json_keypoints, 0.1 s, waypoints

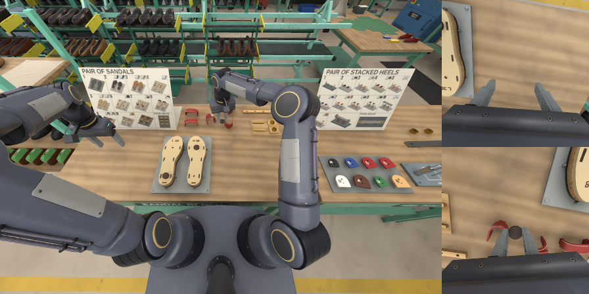R 581 -6 78, 0 0 -100, -26 97 0, 25. L 382 439 147, 0 0 -100, -5 100 0, 76. Base. Head 0 56. Camera 44 1 627, 56 0 -83, 0 -100 0
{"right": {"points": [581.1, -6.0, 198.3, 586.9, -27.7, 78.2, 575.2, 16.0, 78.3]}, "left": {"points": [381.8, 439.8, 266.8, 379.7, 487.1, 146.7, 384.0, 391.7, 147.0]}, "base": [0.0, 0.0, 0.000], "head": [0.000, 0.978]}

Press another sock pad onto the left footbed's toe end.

{"right": {"points": [539.3, 59.1, 200.7, 542.0, 49.0, 80.7, 536.9, 68.6, 80.7]}, "left": {"points": [382.2, 439.3, 266.9, 380.2, 486.7, 146.8, 384.0, 391.3, 147.0]}, "base": [0.2, -0.3, 0.000], "head": [-0.002, 0.973]}
